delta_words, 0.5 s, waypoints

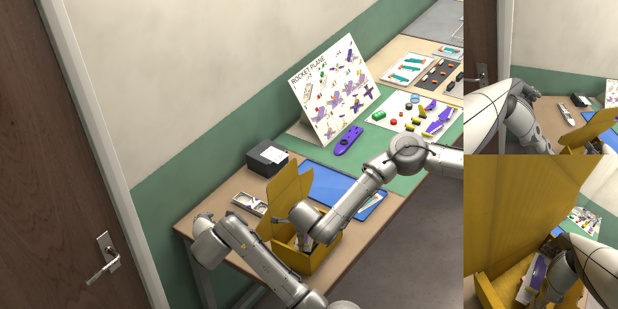R 28 1356 1269, -10 99 5, 28 -2 96, 100, tips 9 -9 133, 25 108 136, 6 108 136, -11 109 131. L -181 1114 1103, 46 67 58, 78 0 -62, 104, tips 9 10 133, 25 -112 135, 7 -113 135, -11 -113 131. Base. Camera 2218, -9 62 78, 99 15 0

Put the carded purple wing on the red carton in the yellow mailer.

R down 2 near 1 tipaway 0 close 15t497510502i500495501m499496500r500498501 L near 1 B500500500
